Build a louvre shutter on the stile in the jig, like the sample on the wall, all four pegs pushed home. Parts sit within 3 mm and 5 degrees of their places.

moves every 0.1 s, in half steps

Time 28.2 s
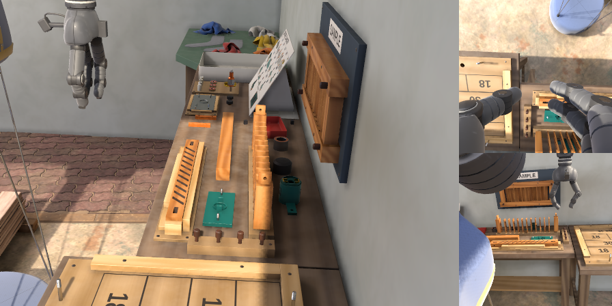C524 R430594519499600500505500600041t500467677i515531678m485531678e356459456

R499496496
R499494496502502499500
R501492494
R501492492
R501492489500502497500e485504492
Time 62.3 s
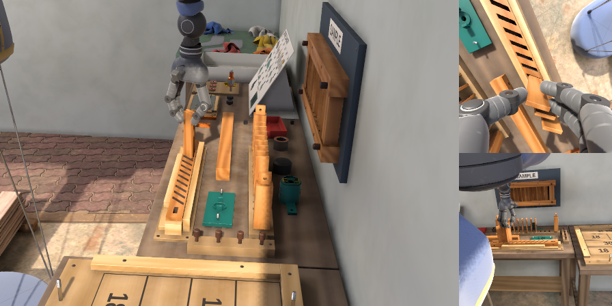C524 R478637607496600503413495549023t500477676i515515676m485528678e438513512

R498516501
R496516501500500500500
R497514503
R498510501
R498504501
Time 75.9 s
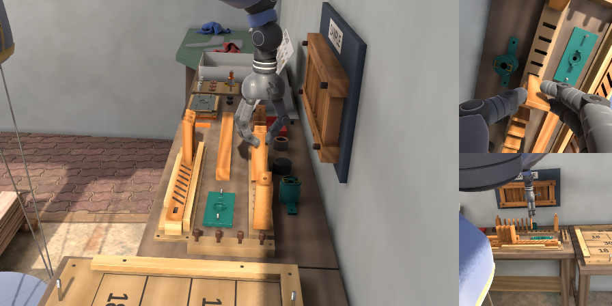C524 R526635573500600500403500478023t500477676i515516676m485528679e439506518

R420466504501518502500e476476452
R417478507501526504500
R427490509501532504500
R441492510501534504500
R452496511501536504500
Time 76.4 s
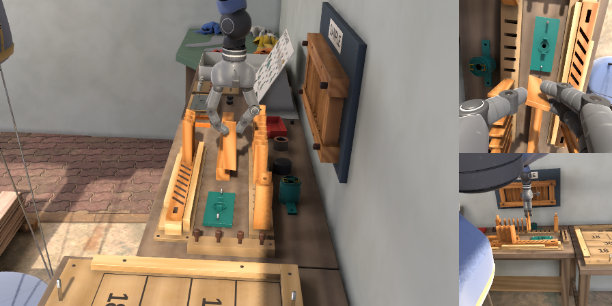C524 R507630575499600500400499502023t500477676i515516676m485528679e433503505

R458498512503536503500
R455500511501536502500
R453500513500536503500
R448500522501536504500
R443502529503534503500e494516484
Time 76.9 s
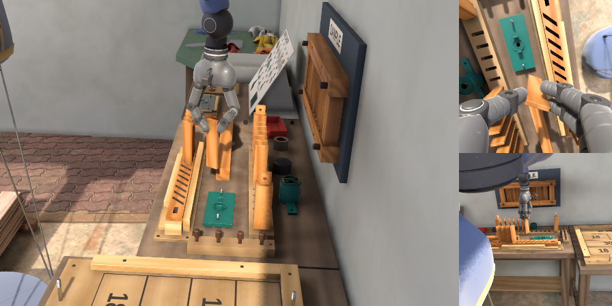C524 R495630578498600502407497536023t500477676i515516676m485528679e430506499

R439506536501526502500e497512490
R438508544500518503500e504514502
R445510546e509514511
R453510544
R466508531
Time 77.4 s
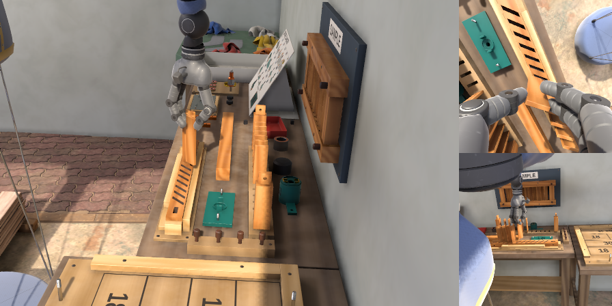C524 R480633588497600502413496549023t500477676i515516676m485528679e431508499

R477502519
R489498509
R495498504
hold
hold
R497504503
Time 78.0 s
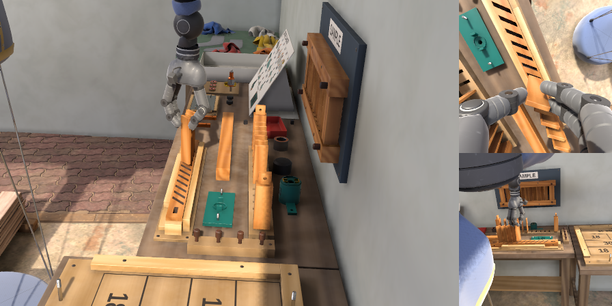C524 R477634591497600503413496549023t500477676i515516676m485528679e431509500

R497512503
R498516501
R498518501502500499500
R498518501
R498516501
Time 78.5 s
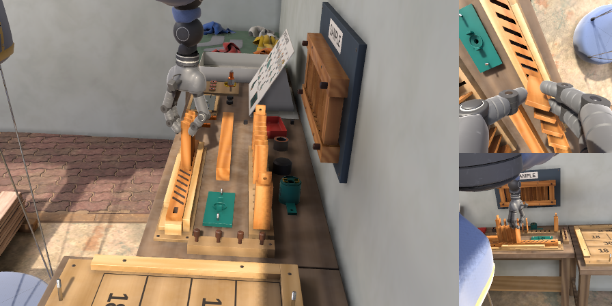C524 R477639591497600503413496548023t500477676i515516676m485528679e431513499

R500512503
R498508504
R497504503
hold
hold
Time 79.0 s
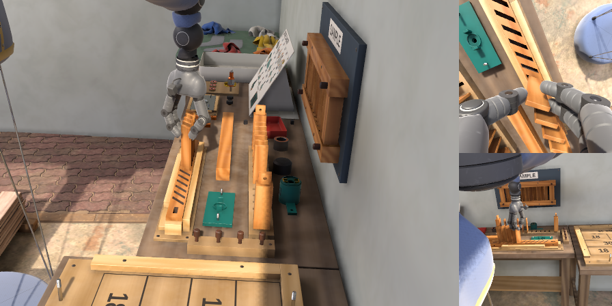C524 R477641591497600503413496548023t500477676i515516676m485528679e432514499

R498496501t500504499m500492498
Rt500501500m500499500
R498494501t500499500i500502500m500501500
R497490503t500497500i500503500m500503500
R497480503t500496499i500505500m500503499
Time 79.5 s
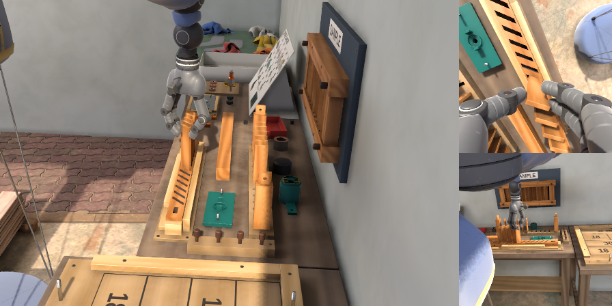C524 R477640591497600503413496548028t500474676i515518676m485530679e431514499

R500470503t500493500i500510501m500506499
R504458502500498500500i500511502m500503500e497474503
R514452501500494500500i500509502m500499500
R536466496499484498500i500506501
R560488491499476498500i500503501
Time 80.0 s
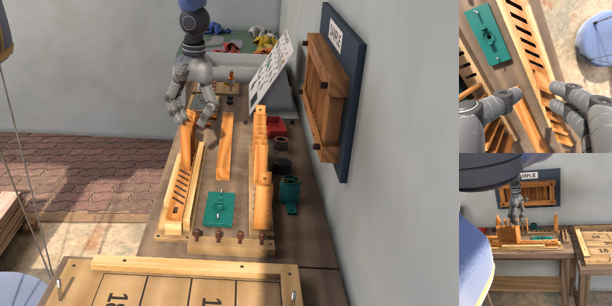C524 R483631590498600503409497541041t500468676i515530678m485532678e431507500

R575502490497470500500
R582506489497466497500t500499500
R582506489499464496500e520496543
R581504488499466496500
R581504488499466496500
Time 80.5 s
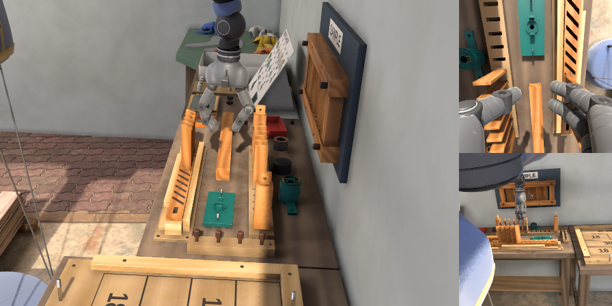C524 R506633586498600502401497510042t500467676i515531678m485532678e436506511

R581506488497466497500
R583506488497466497500
R581508488499466496500
R570516491499470496500
R553526492498476494500e518520547
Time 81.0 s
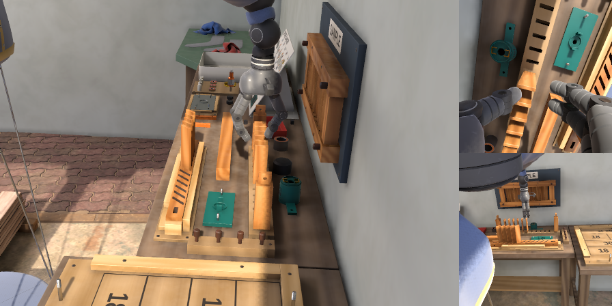C524 R527638583498600501402498480042t500467676i515531678m485532678e442508525

R529538497499486496500e515530534
R510546499e511536519
R500540500e509534514
R497524503e506522511
R497508503e504518505
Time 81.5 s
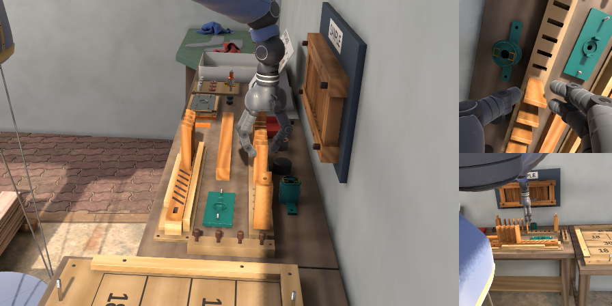C524 R530647582499600500403499476042t500467676i515531678m485532678e444514530

R497500503499500498500
hold
hold
hold
hold
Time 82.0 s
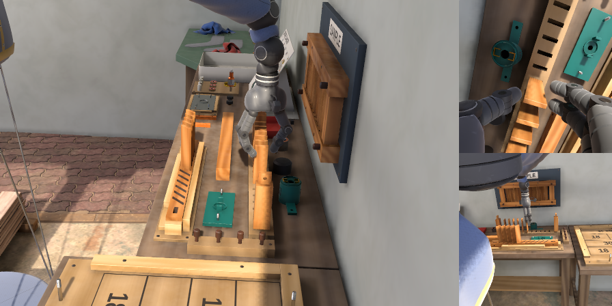C524 R530647582500600500403500476042t500467676i515531678m485532678e444514529

hold
hold
hold
hold
hold
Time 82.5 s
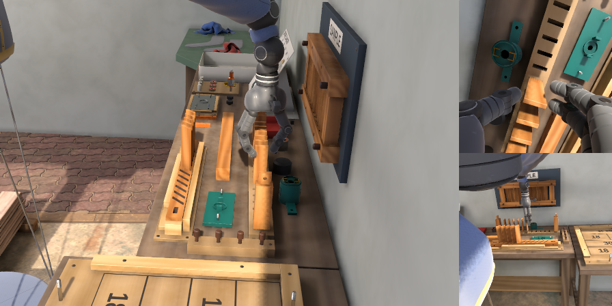C524 R530647582500600500403500476042t500467676i515531678m485532678e444514529

R498498504t500502500i500497500m500497500
R498500504t500510500i500495500m500489500
R497502503i500495500m500494500
R497502503t500504500i500495500m500494500
R497502503t500498500i500495500m500499499
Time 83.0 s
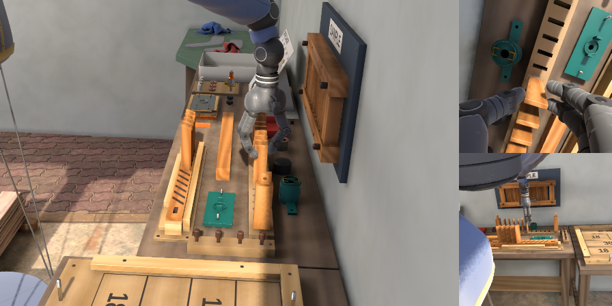C524 R530648582500600500403500476030t500473677i515525678m485527679e444515530

R498504501t500501500i500499500m500497499
Rt500507498i500498499m500495498
Rt500513496i500495498m500492498
R497496503t500514495i500493497m500490497
Rt500512496m500489497
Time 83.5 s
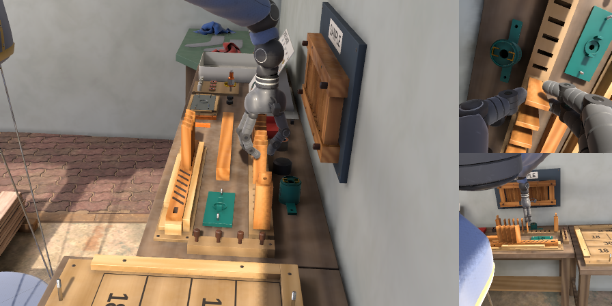C524 R530649582500600500403500476024t500477676i515518676m485528679e444515530

R498494501t500510497i500497499m500487496
R498484501m500486496
R497468503
R494444502
R487426503
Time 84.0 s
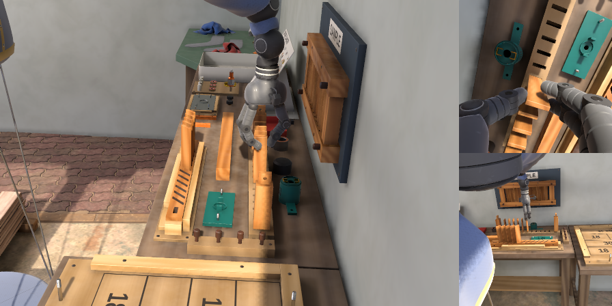C524 R530641582500600500403500476023t500477676i515517675m485528679e443511528

R464430504500504500500
R436448501501510502500
R419466497501518502500e475480442
R414480491500526503500e475490442
R424488487501532504500e477502444
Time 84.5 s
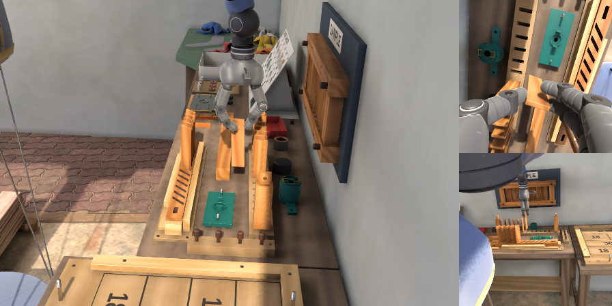C524 R512630581500600500400500492023t500477676i515517675m485528679e437502514

R439494483501536504500e480510451
R452498480501536504500e483514457
R456498479501536504500e483516457
R457498476501536504500e481512459
R455498480501536502500e482512463
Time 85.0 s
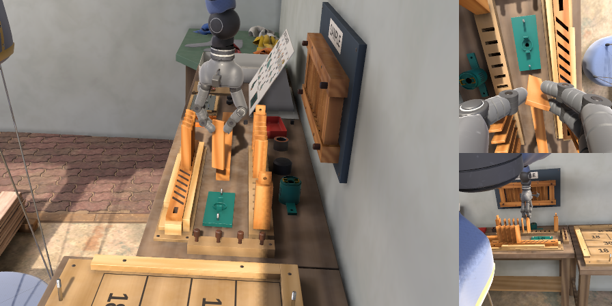C524 R499630574498600502403498526023t500477676i515517675m485528679e430504501

R449500488501536502500e482518463
R441502497501534504500
R436508514500526503500
R436510530501516502500
R442510540501508502500
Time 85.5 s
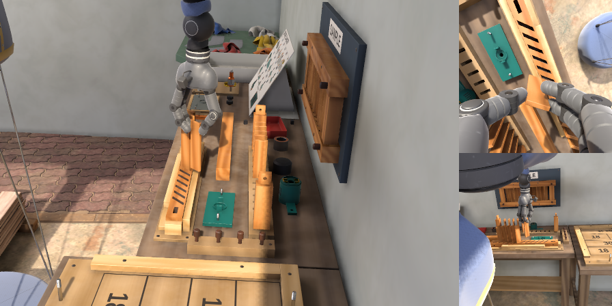C524 R483632577498600503412496548023t500477676i515517675m485528679e426508492

R452508540
R466506531
R478504521
R488500510
hold
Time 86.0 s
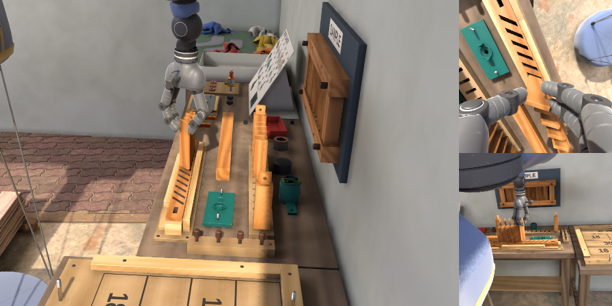C524 R477634583497600503413496548023t500477676i515517675m485528679e427510493

hold
hold
R498504504e503502503
R498512504e504504505
R500516503500502500500
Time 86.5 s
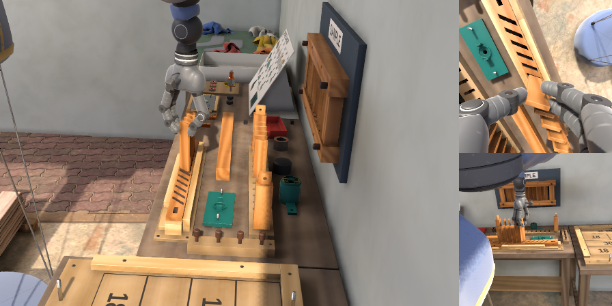C524 R477636583497600503413496549023t500477676i515517675m485528679e427509493

R500516503
R497516503
R497514503
R497512503
R497510503
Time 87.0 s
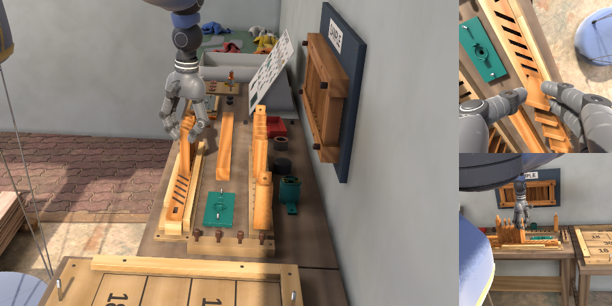C524 R477641583497600503413496549023t500477676i515517675m485528679e428512494

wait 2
R498498501
hold
Rt500506498m500489497
R498496501t500502499m500496499
R498494501t500499500i500501500m500501500
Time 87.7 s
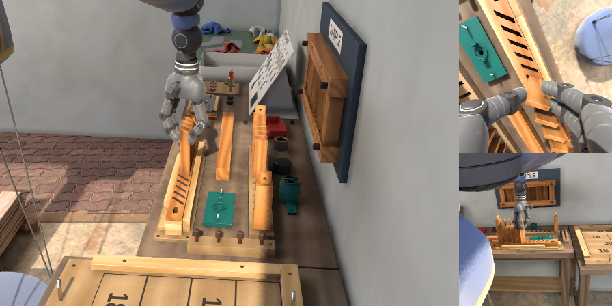C524 R477641583497600503413496549024t500476676i515517675m485528679e428513494

R497492503t500498500i500502500m500502500
R497490503t500497500i500504500m500503500
R498482504t500496500i500505500m500504500
R500470503t500494500i500510501m500504499
R505458503497498500500i500510502m500501499
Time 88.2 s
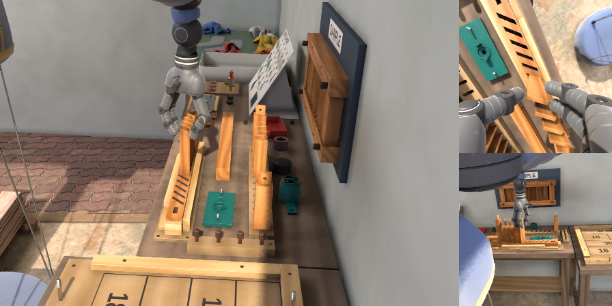C524 R477636583497600503413496549037t500470676i515525676m485533678e428511493

R515454506497492500500t500496500i500508502
R537470511500482500500m500498500
R560490513500474500500i500502501e521492537
R576504513499470498500e528494552
R582506515497466497500e530496558
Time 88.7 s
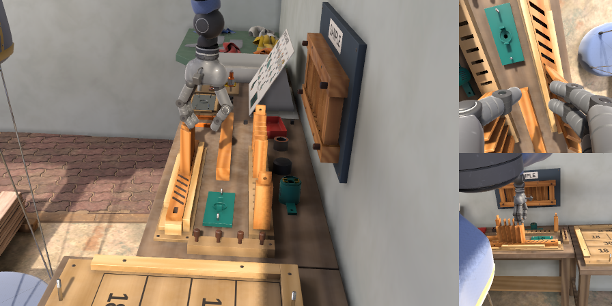C524 R492632585497600502405496530042t500467676i515531678m485531678e432506502

R582506515497466497500i500501500e531500563
R582504515499466496500
R582504515499466496500
R581506513499466496500
R581506516499464496500
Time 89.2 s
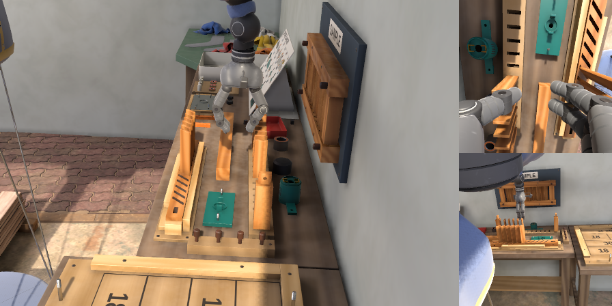C524 R515635589497600501400497497042t500467676i515532678m485531678e439506519

R580508514499466496500
R571516514499470496500
R555526509499476496500
R529540507499486496500e516528544
R510548502e512534527
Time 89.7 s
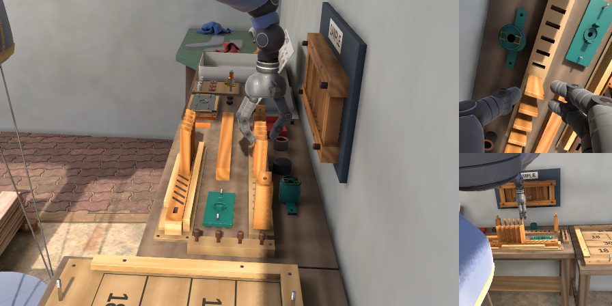C524 R530643591499600500403499476042t500467676i515532678m485531678e445511535

R498538501
R497522500
R497510503499500498500
R497502503
hold
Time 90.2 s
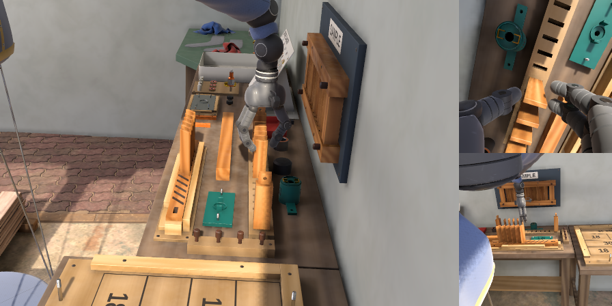C524 R530648591500600499403500476042t500467676i515532678m485531678e446515536

hold
hold
hold
R498498501t500503500i500496500m500496500
R497500503t500510500i500489500m500490500
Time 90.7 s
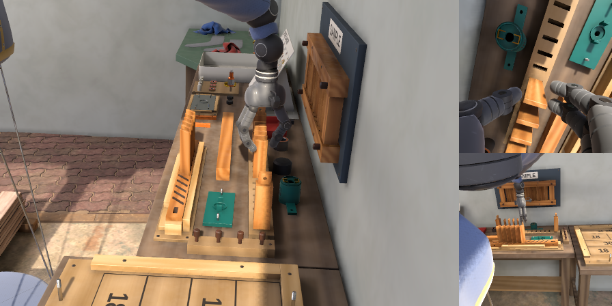C524 R530648591500600499403500476039t500469676i515530678m485529678e446515536

R497502503t500502500i500498500m500498500
R497502503t500501500i500498500m500498500
R498502501t500501500i500499500m500498500
R498502501t500506499i500495499m500494499
Rt500511497i500492498m500491498
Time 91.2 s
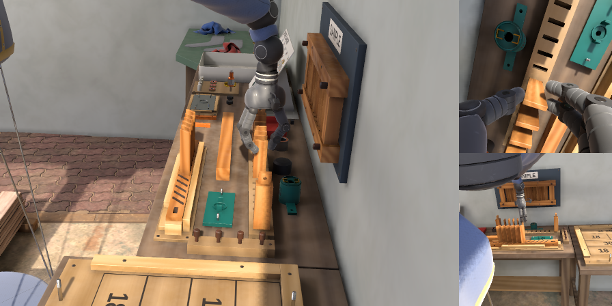C524 R530649591500600499403500476029t500473676i515523677m485526678e446516536

R497498503t500512497i500491498m500490497
Rt500510497i500494498
Rt500510497i500496499m500488496
Ri500497499m500486496
R497496503i500498500
R497484503
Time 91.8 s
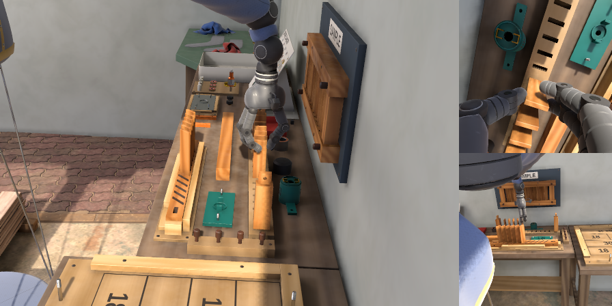C524 R530649591500600499403500476023t500476676i515515675m485527678e446516536

R497468503
R494442502
R486426502500502500500
R463430502500506500500
R434450503501510502500
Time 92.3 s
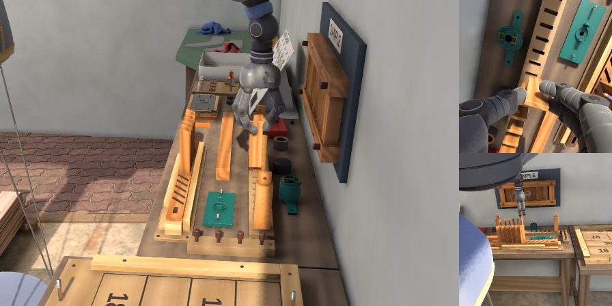C524 R525634591500600500402500479023t500476676i515514675m485527678e443506531

R417466491501518502500
R411480478500526503500e474488431
R425488463501532504500
R443494454501536504500
R455498446501536504500
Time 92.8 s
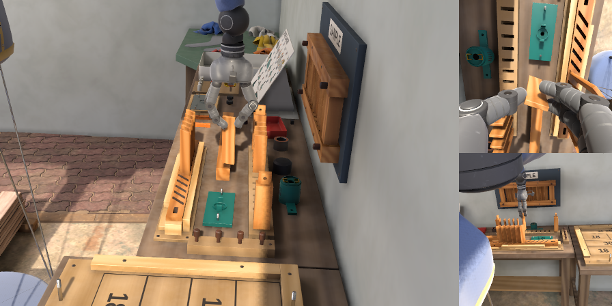C524 R506630582499600500400499506023t500476676i515514675m485527678e435503511

R457500445501536504500
R457498445501538504500
R455498446503536503500e469510440
R450500453501536502500
R443500466500534503500
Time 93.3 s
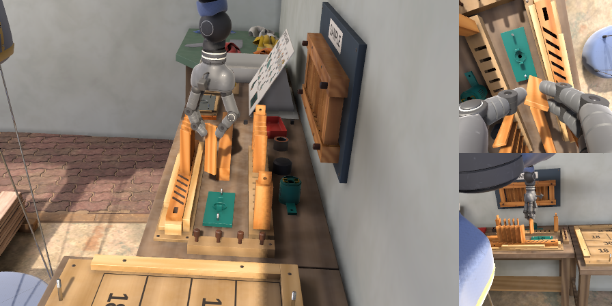C524 R494630567498600502408497539023t500476676i515514675m485527678e426505493

R437506493500526503500
R434510518500516503500
R441512536
R451510541
R464506532
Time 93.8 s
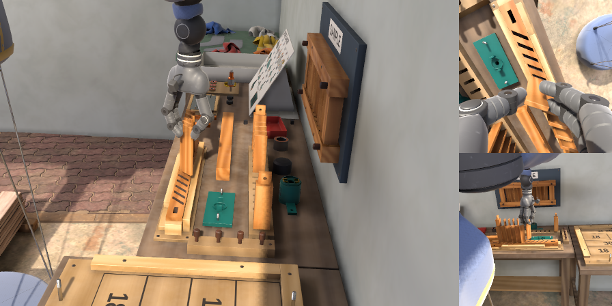C524 R479634573497600502413496548023t500476676i515514675m485527678e423508487

R478502521
R488500510
Re501500502
hold
hold
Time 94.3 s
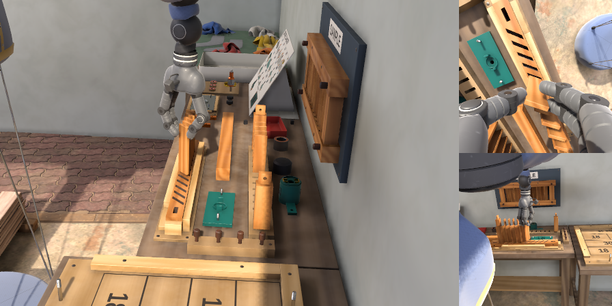C524 R477634575497600503413496548023t500476676i515514675m485527678e424508488

R497504503
R497512505499502498500
R497516505497502497500
R497516503
R497514503
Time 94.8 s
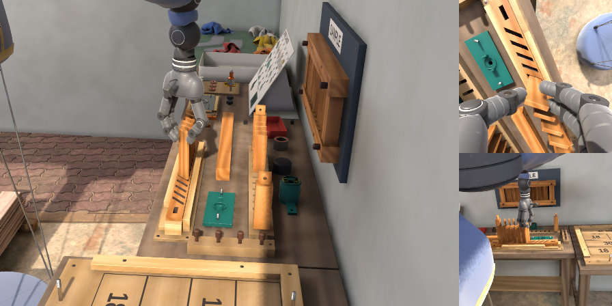C524 R477638575498600501413497549023t500476676i515514675m485527678e425510489

R497514503
R498512501
R498508501
R498504504
hold
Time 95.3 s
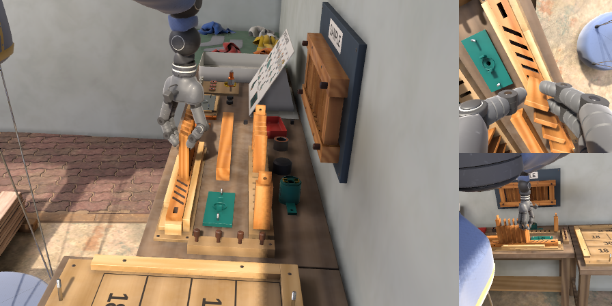C524 R477641575498600502413497549023t500476676i515514675m485527678e425512489

hold
hold
R498496501t500504499m500493498
R498494501t500499500m500499500
R497494503t500499500i500502500m500501500
R497490503t500498500i500503500m500503500
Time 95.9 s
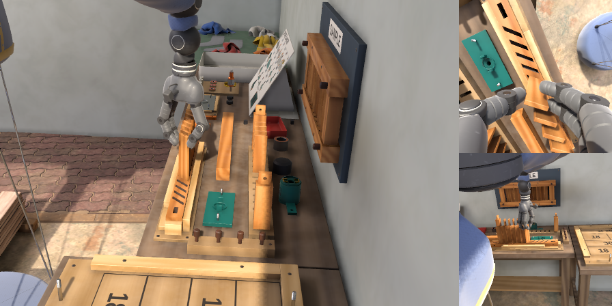C524 R477640575498600502413497549026t500474676i515515675m485528679e425512489

R497480503t500497500i500505500m500504500
R500470503t500494500i500511501m500506499
R505458506500496500500i500512502m500503500e501474510
R516454510497492500500i500510502m500500499
R538470521499484498500i500506501m500498500
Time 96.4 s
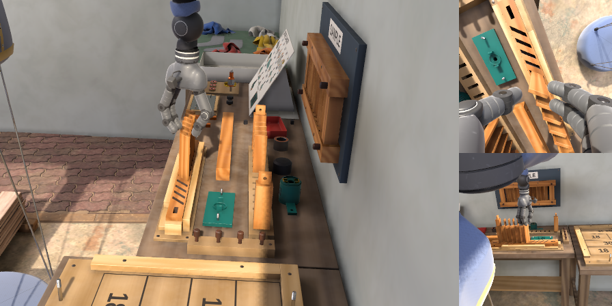C524 R479632576498600501411498545040t500468676i515528677m485533678e425506490

R561490533500476500500i500504501
R578504537500470500500
R584506542499466498500
R584506542497464497500e542500582
R583504543499464496500e538500580
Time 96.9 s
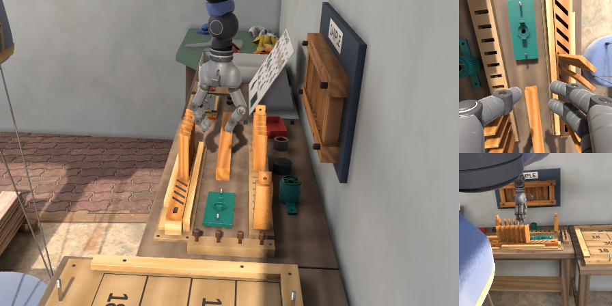C524 R501633586498600500401498516041t500468676i515531678m485531678e435506508

R583504543500466497500e536504584
R584506542500466497500
R584506542499464496500
R581508542499466496500
R569516536499472496500
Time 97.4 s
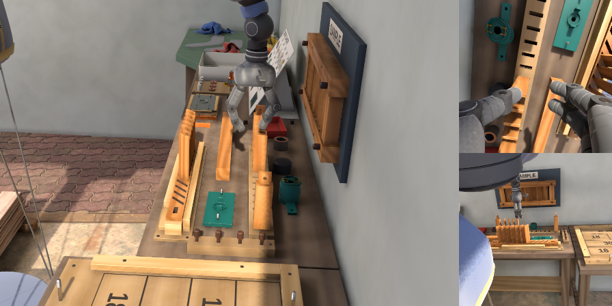C524 R524636597498600500401498485041t500468676i515531678m485531678e444507532

R553526526499478496500
R528538515500486497500
R509548508500494497500
R500540503
R498524501
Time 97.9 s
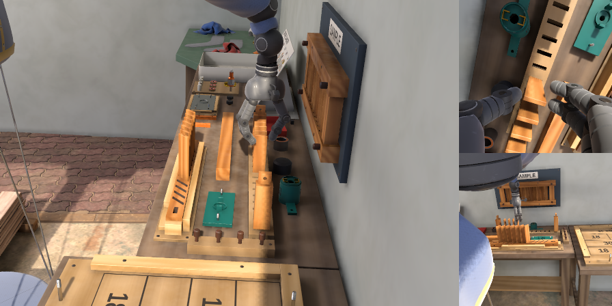C524 R530647600499600500403499476041t500468676i515531678m485531678e447515542

R498510501
R497500503
hold
hold
hold
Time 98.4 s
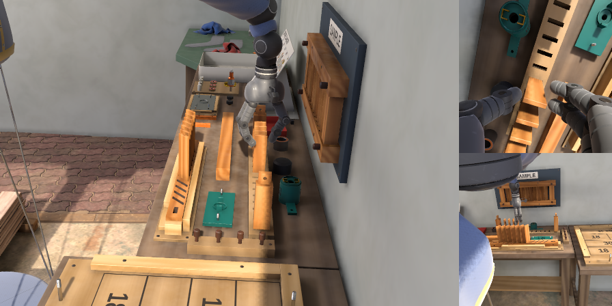C524 R530648600500600500403500476041t500468676i515531678m485531678e447516542

hold
R498500501t500503500i500496500m500496500
Rt500507500i500494500m500494500
R497502503t500503499i500497499m500497499
R497502503t500501501i500497500m500497500
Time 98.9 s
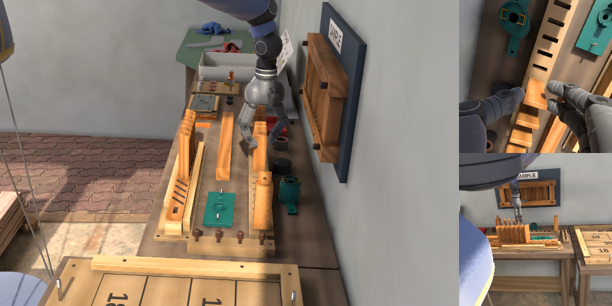C524 R530649600500600500403500476033t500472676i515527678m485527678e447517542

R497502503i500495500m500499500
R498502501t500499501i500496501m500501501
Ri500496500m500501500
R497498503t500506498i500498499m500496499
Rt500511497i500495498m500492498
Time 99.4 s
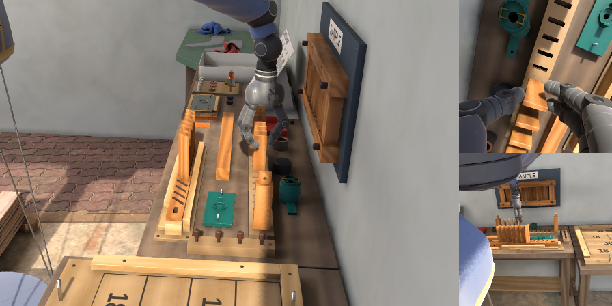C524 R531649600500600500403500476029t500473676i515522678m485527678e447517542

Rt500513496i500493497m500489497
R498494501
R498482501i500496499m500487497
R497464503
R493440504
